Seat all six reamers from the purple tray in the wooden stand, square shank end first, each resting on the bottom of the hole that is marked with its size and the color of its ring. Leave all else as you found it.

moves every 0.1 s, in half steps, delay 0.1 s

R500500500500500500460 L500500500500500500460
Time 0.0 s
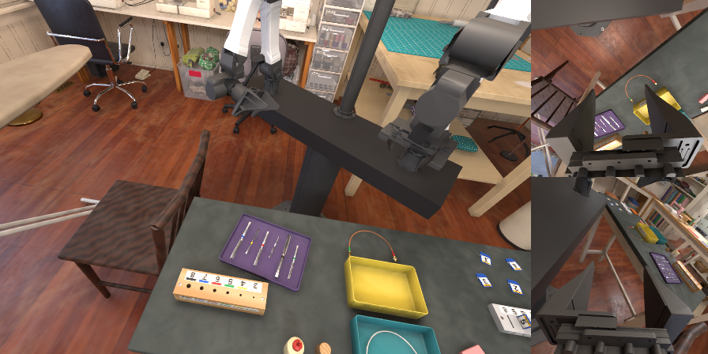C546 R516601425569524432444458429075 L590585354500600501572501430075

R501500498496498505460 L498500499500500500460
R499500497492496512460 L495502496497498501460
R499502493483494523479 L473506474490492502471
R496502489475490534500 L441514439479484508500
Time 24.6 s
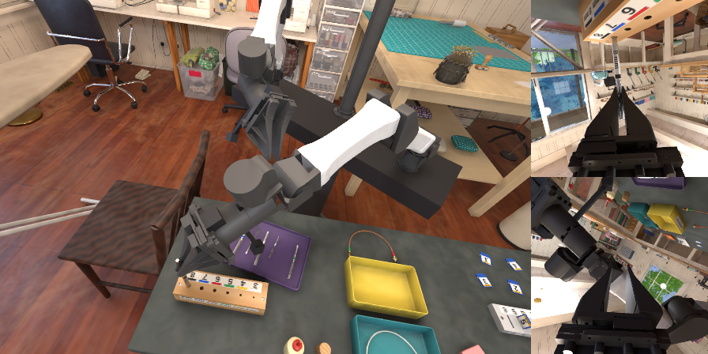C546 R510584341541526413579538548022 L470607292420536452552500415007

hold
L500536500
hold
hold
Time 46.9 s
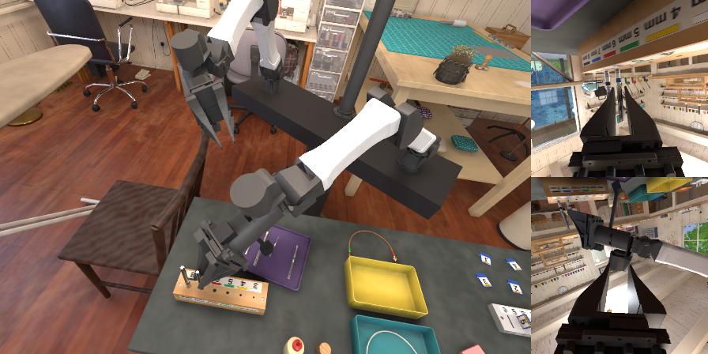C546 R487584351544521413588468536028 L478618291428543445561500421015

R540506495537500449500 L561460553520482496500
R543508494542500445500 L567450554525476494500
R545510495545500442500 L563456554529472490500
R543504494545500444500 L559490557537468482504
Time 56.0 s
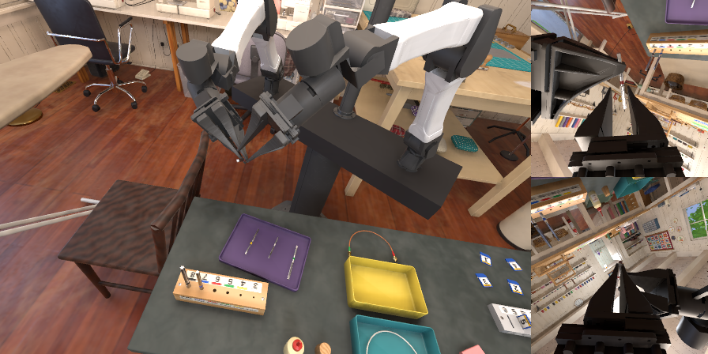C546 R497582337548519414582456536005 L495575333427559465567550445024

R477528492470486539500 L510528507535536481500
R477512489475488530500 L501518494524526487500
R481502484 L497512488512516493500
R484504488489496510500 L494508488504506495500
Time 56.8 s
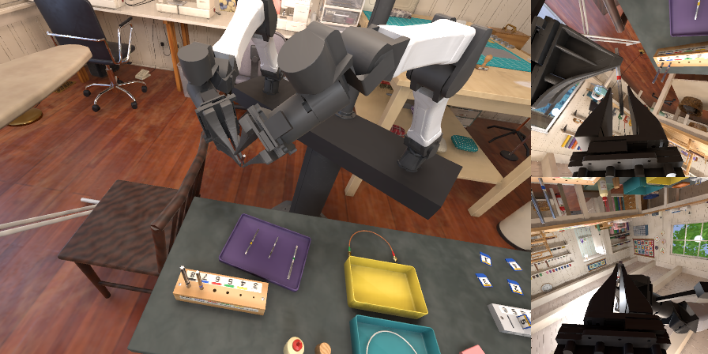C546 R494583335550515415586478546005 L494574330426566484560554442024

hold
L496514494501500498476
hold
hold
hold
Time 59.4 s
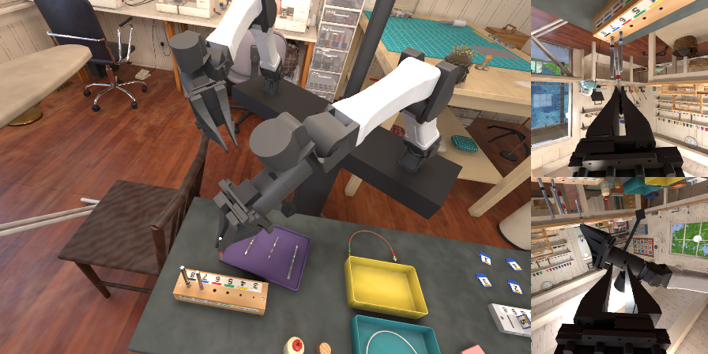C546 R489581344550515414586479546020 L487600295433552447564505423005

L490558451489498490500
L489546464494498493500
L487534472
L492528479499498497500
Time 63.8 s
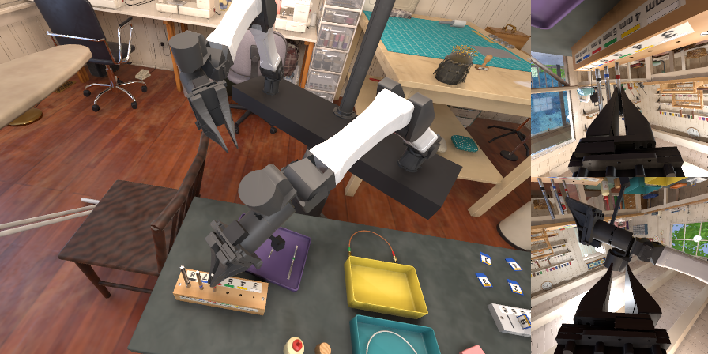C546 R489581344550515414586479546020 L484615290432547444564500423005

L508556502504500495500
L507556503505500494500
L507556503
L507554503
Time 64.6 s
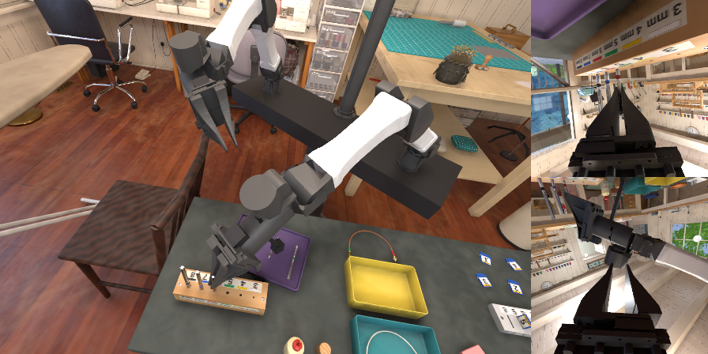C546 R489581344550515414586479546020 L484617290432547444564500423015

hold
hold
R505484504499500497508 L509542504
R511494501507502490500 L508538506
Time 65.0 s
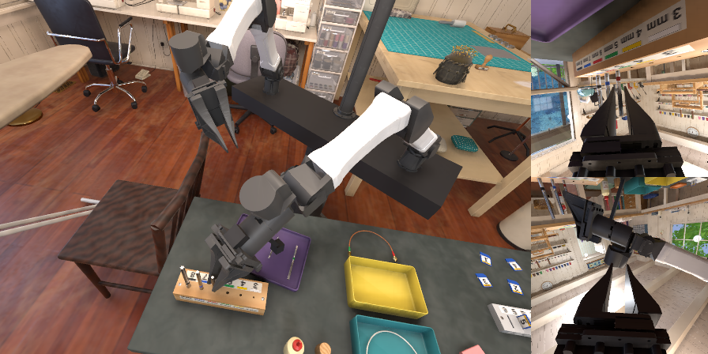C546 R489581344550515414586479546028 L484618290432548444564500423014

R519506498518506480500 L515512511503498499500
R525518494530508470500 L525466523500496504500
R530522492540512462500 L548448534505490503500
R541518488545512457500 L574434535512484497500
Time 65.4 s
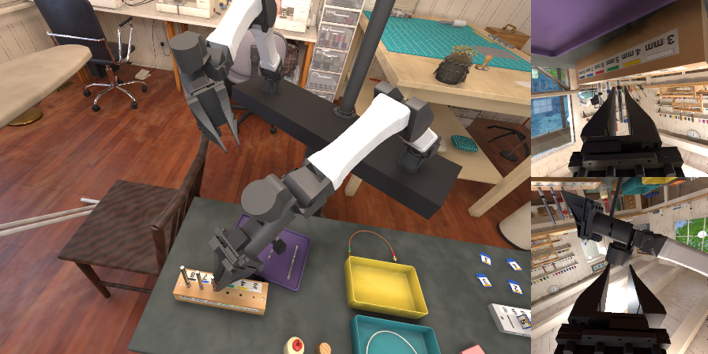C546 R491581344549517415585468542028 L488623293434552445564500423014

R548514487546512453500 L584420529520476494500
R553516487546514453500 L587426526528470489500
R550516488546512455500 L588452529535466481504
R545512488541512460500 L597482528540462477500
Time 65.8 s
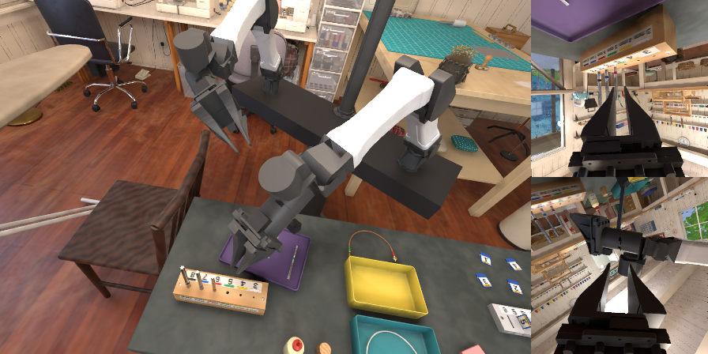C546 R498580343549522416578447532028 L497611297440557444571505430018

R539508488 L602502528542460473500
R528504487520506481500 L601502526539458474500
R519506487511502490500 L599500525536456475500
L596504526532454475500
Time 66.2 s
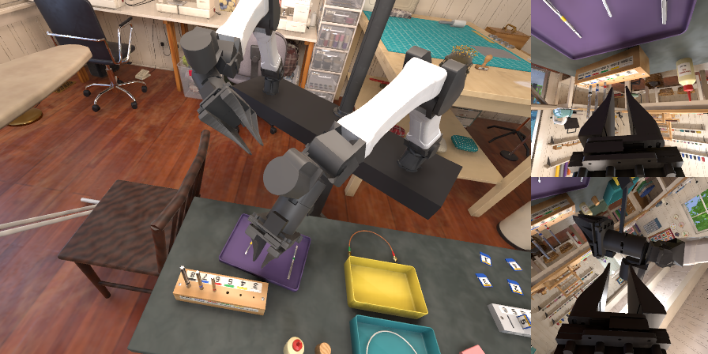C546 R502578341550524417573437526028 L509616301458575449582507443018

R504514491 L595522528530454474500
L597552533530456470500
L593564533528460469500
L587562530525464470500
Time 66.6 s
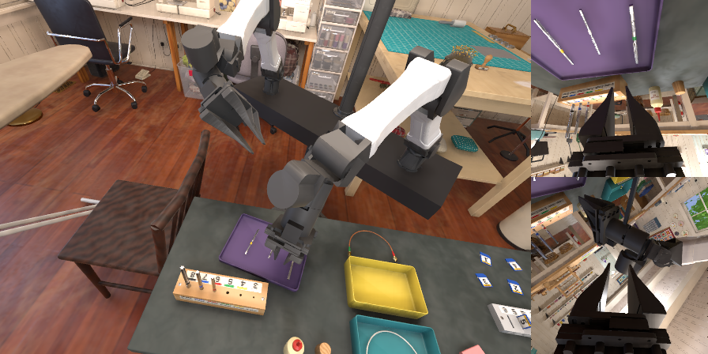C546 R503577341550524417573436526028 L520621305476585453591504460018

L575558524521472475500
L557552516
L540542510510488485500
hold
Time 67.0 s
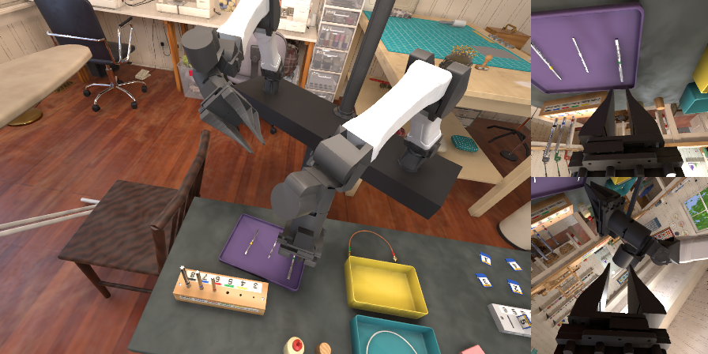C546 R503577341550524417573436525028 L527625307487590458595499469018

hold
hold
L508544497504500495500
L499556493503502499500
L496568489
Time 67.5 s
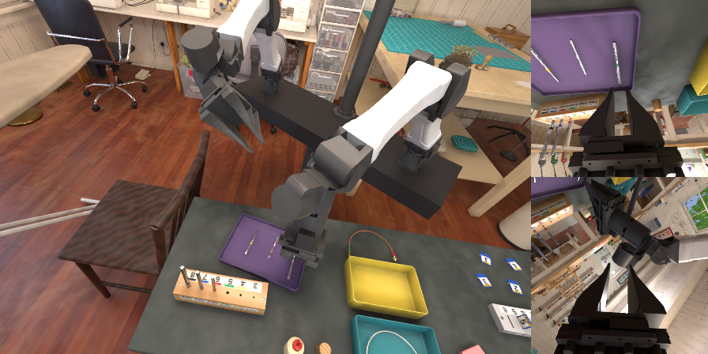C546 R503577341550524417573436525028 L527626307487590458595499469018

L499572488
L504568491504502497500
L509562495
L510552498504502495500
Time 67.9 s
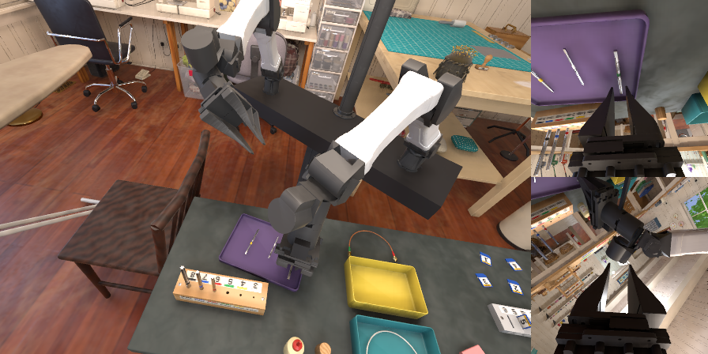C546 R503577341550524417573436525028 L526632306487590458595499469018

L511544501
L504524500503500499500
L499508497500500500500
L497504496499500502500
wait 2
L497506496499500502482
hold
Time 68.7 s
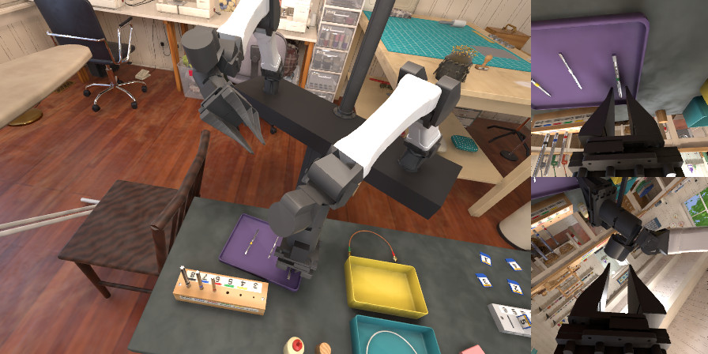C546 R503577341550524417573436525028 L526633306487590458595499469009

hold
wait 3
L497466505497498501500
L492426512493498506500
L482394516486498515500
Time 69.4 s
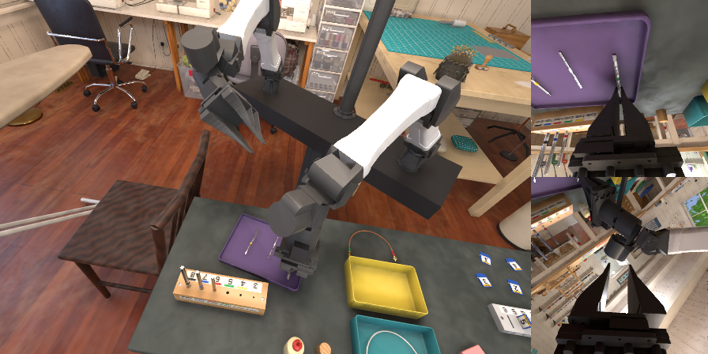C546 R503577341550524417573436525028 L526633306487590458595499469004

L470362517476498526500
L454340522468500540500
L447336528463500549500
L449344538463500554500
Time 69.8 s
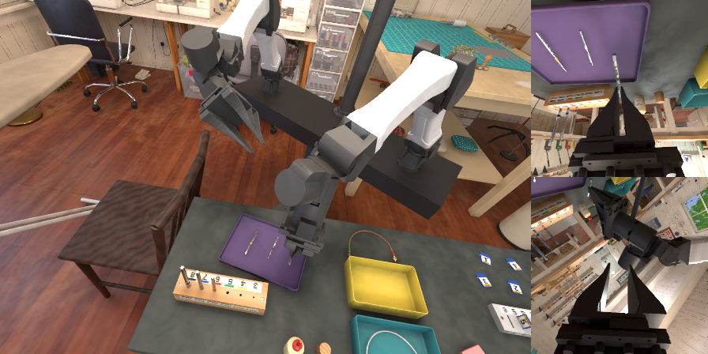C546 R503577341550524417573436525028 L523615310476583449594507467004

L454350547465502554500
L448348548465502554500
L438340546466502557500
L425330537467502560500
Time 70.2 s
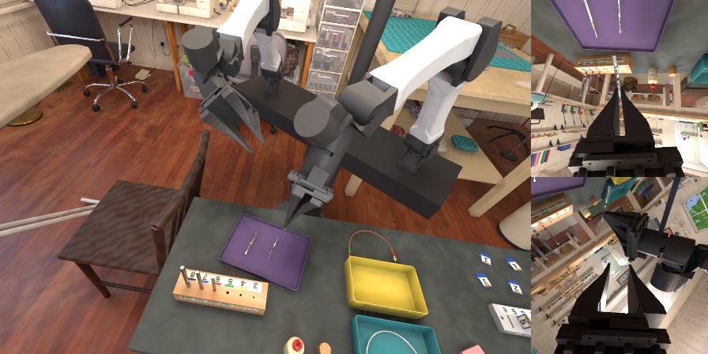C546 R503577341550524417573436525028 L517596319458568440590523463004

L420326528472502560500
L427336523476502555500
L439354522479502548500
L451376519484502539500
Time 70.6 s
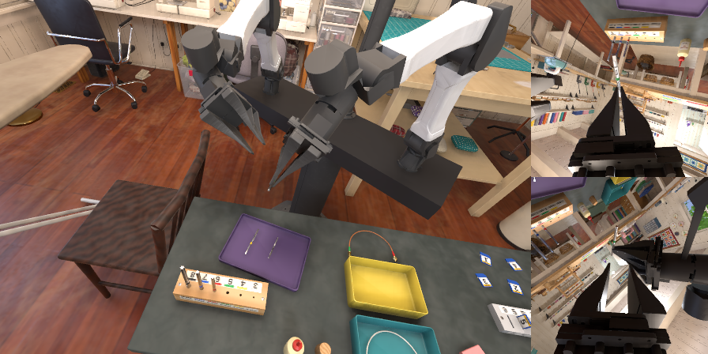C546 R503577341550524417573436525028 L507578324443550435582538457004

L464394516
L477414511492502523500
L487432505
hold
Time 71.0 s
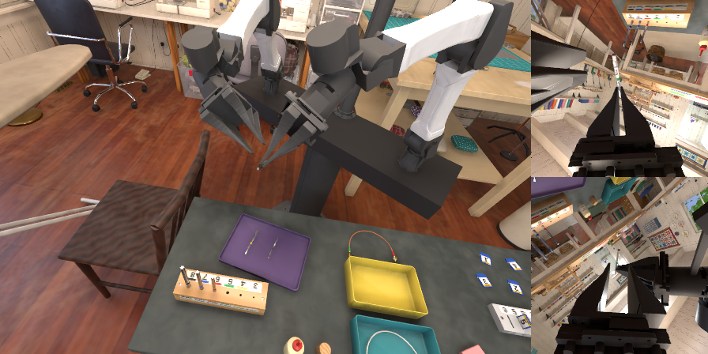C546 R503577341550524417573436525028 L504571326438544435578542454004

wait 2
R510520474504504497500
R517522455501506498500
R525530448504506497500
R532536451506504496500
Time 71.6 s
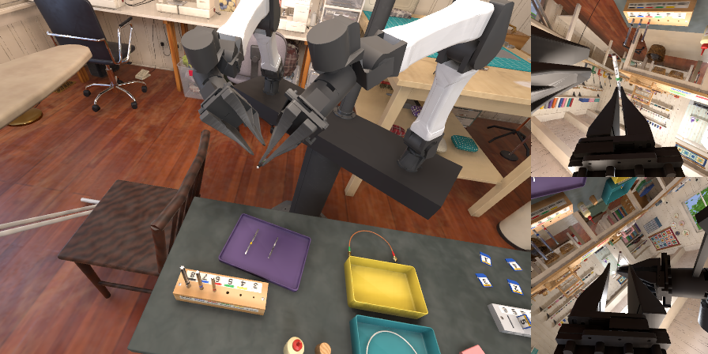C546 R503578339550524417573436525028 L504571326438544435578542454004

R528532460505500498500
R519524469503500499472
R510516478
hold
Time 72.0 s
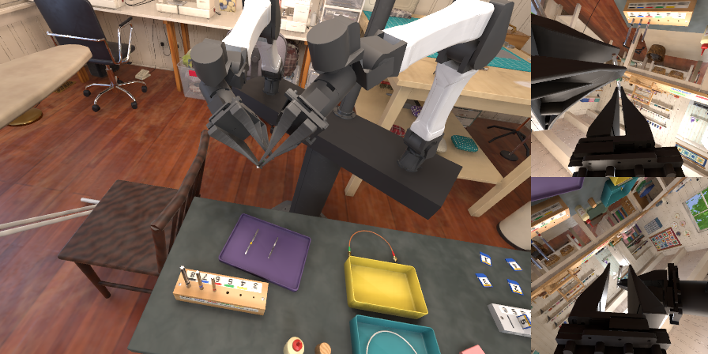C546 R508581334550524417572436525010 L504571326438544435578542454004

hold
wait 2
L495454502495500511520
hold
hold
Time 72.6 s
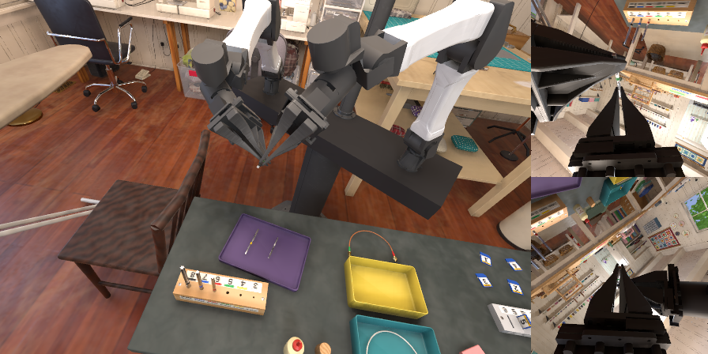C546 R508580333550524417572436525004 L504571326438543435578542454021

hold
R501510489498500504500 L496462505498504508500
R499496488487500514500 L493478510505512504500
R495482487475498524500 L493498519513520500500
R493466486464498534500 L493520528523530493500
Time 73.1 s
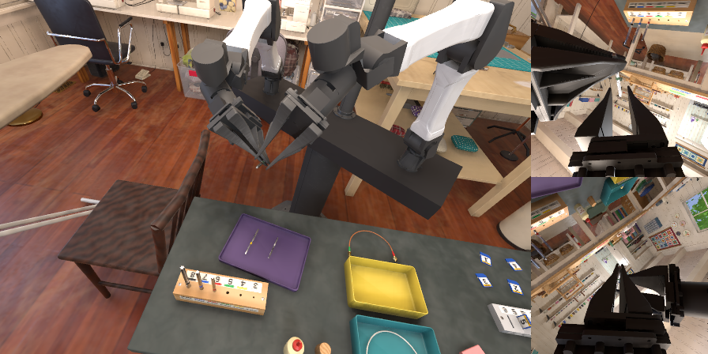C546 R507580333550524417573437525004 L503571326437544436577543453024

R493460486456496541500 L499534530533538487500
R493466486452494546500 L507536528539542483500
R491482487453492548500 L509538522543546480500
R480514486457488548500 L516540523543546479500
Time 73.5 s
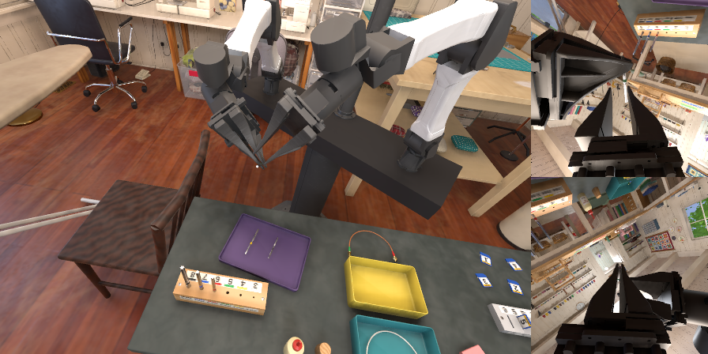C546 R506582332548520415581452534004 L503572328430552451571547448024

R477530487460486547500 L517538519544546477500
R477530489463484545500 L515532514542542478500
R482520487466484539500 L508522502534534481500
R484506483472486531500 L500514491522524486500
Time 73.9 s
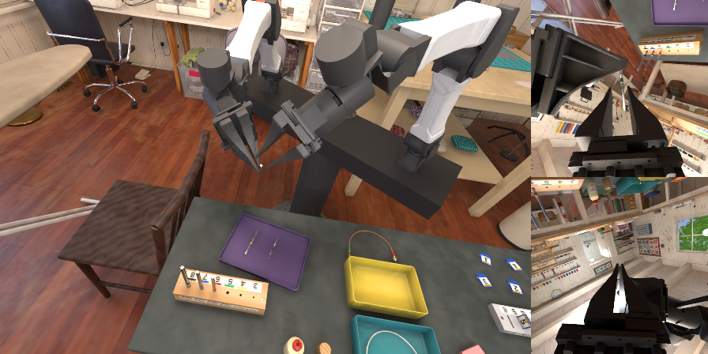C546 R504583330549516414586475544004 L503573327427563473565551444024

R485504484480492519500 L495508487512514493500
R486506487489496510500 L493506486504508495500
L494506488501502498500
L496508489
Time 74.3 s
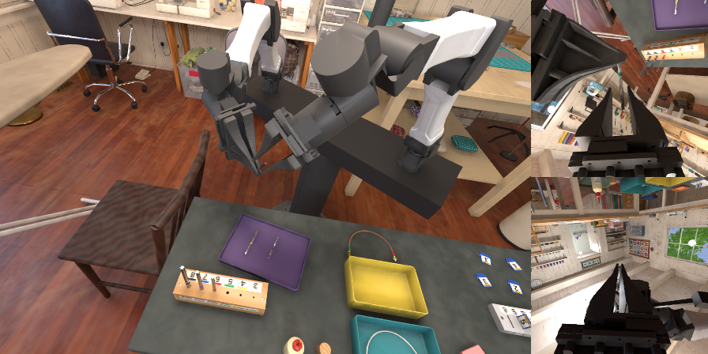C546 R503584329551514415586486549004 L502573325427566480563552442024

hold
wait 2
L503500495499500502500
L506490496497500505476
L508488497
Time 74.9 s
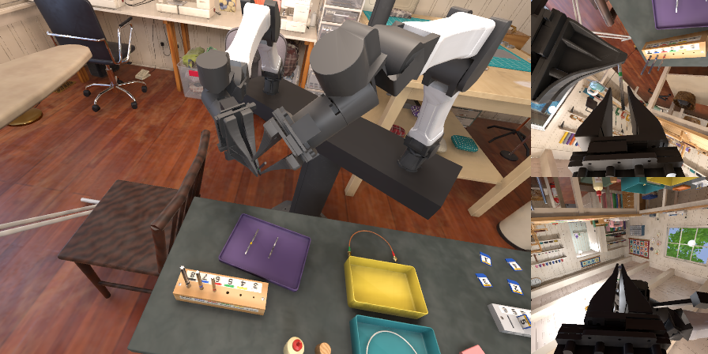C546 R503583329551514415586487549004 L502572325427565480563552442024

hold
L506480501497502507500
hold
hold
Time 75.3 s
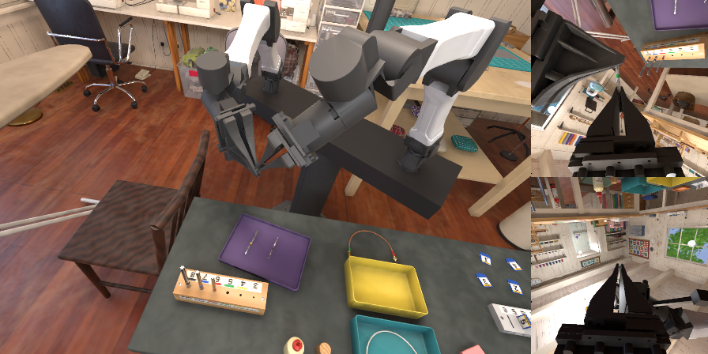C546 R502584329551514415586487549004 L502574324427565480563553442004

R493498492496498500515
hold
hold
R492502494
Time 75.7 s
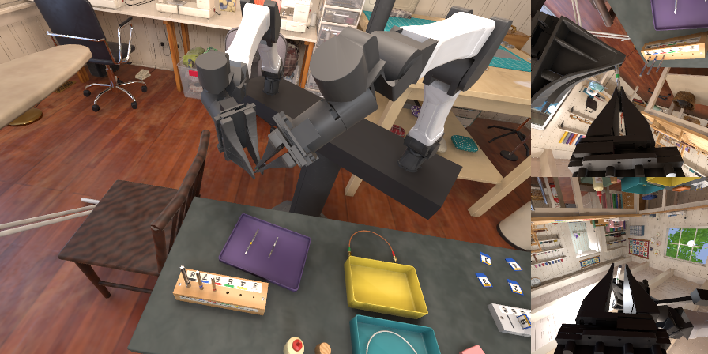C546 R503583329551513415586487550019 L502574324427565480562553442004

R492504498 L504476497496502505500
R489488515495498502500 L499478484487502505500
R485472535489496504500 L493484463475500506500
R478468551 L477504432461500503500
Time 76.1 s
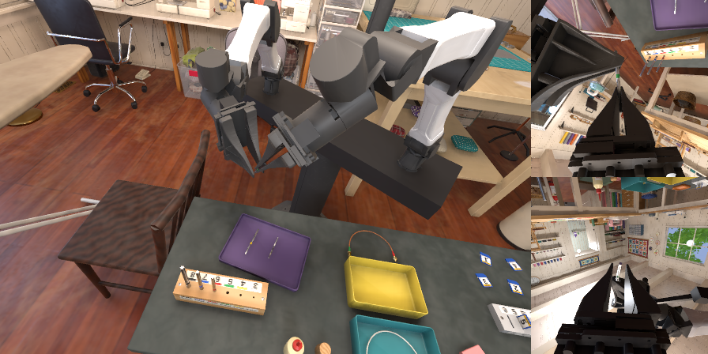C546 R502583329551513415586488550019 L502574324427565479562552441004

R471462561492498503500 L462528398449498500500
R470448550 L456554377440496496500
R474444536488500506500 L456580364436496490500
L466594362434494484500
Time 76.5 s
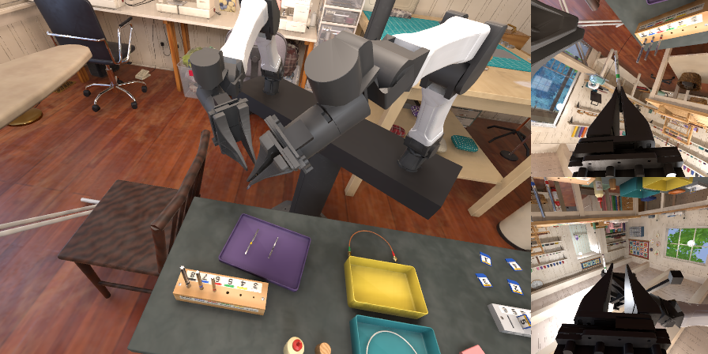C546 R498583337551514415586486549019 L497578313427559466562538431004

L473592365435494482500
R500476509 L478590370438494482500
L482594379442496481500
L486594398456496481500
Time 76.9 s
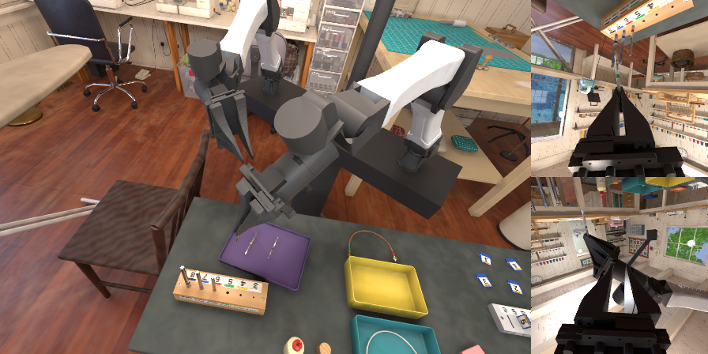C546 R497582338551513415586488549019 L494593298433556451566513426004

L491588421468496483500
L491574440482498487500
L486558456491498491500
L482538463
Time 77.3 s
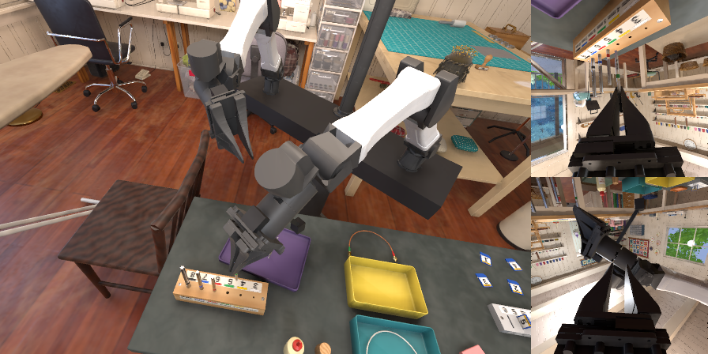C546 R497582338551513415586488549019 L493608290439557446567500425004

L485526471496498498500
L493520477
L500516482499498497500
hold
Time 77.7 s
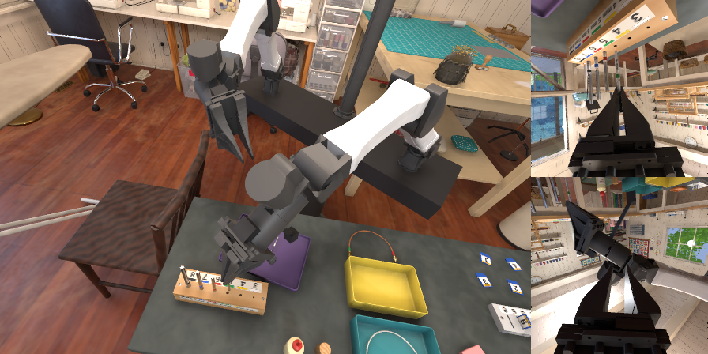C546 R497582338551513415586488549019 L490609288438556445566500425004

hold
L507520490
hold
L506522492
L504534497504498497500
L501548503
L501554503
L503558504
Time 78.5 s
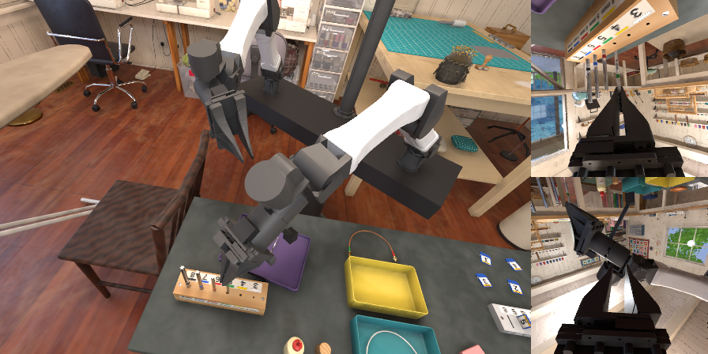C546 R497582338551513415586488549019 L490608288438555445567500425004

L505560503504498495500
L504556500
L503552499
L503550499
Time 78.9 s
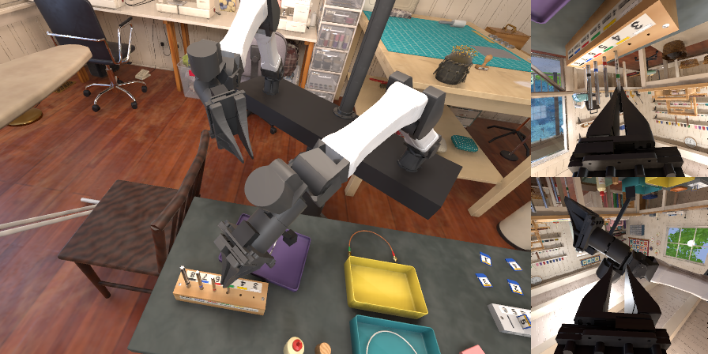C546 R497582338551513415586488549019 L490611288438555445567500425004

L504554500506498496500
L505550503506496496500
L505526503504496500500
L504500502503496504500
L505494503501498503500
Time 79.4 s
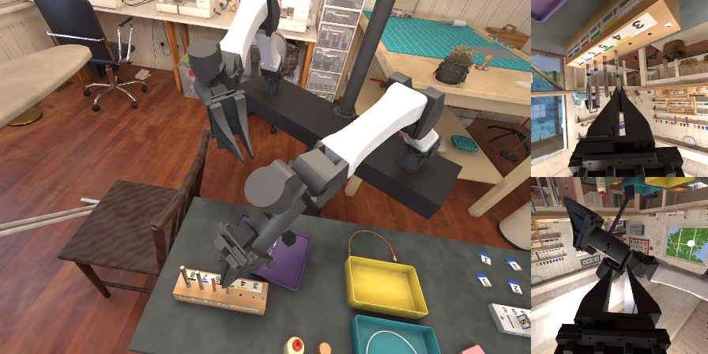C546 R497582338551513415586488549019 L490611288437555445567501426004

hold
L505490503
hold
hold
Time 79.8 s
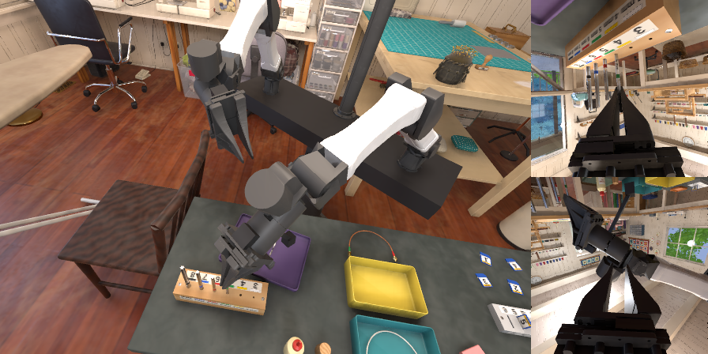C546 R497582338551513415586488549019 L490612288437555444567502426004

hold
L500474500494500508500
L495470497490502513500
L497506501489506508500
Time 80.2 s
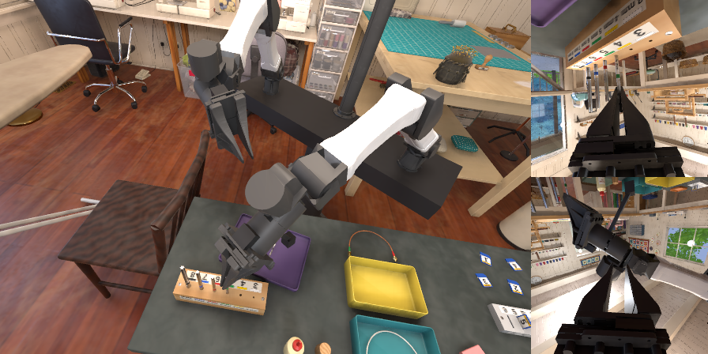C546 R497582338551513415586488549019 L490613288437554444567502426004

L503542504496508500500
L505554503497508496500
L505554503500504496500
L505554503503502495500
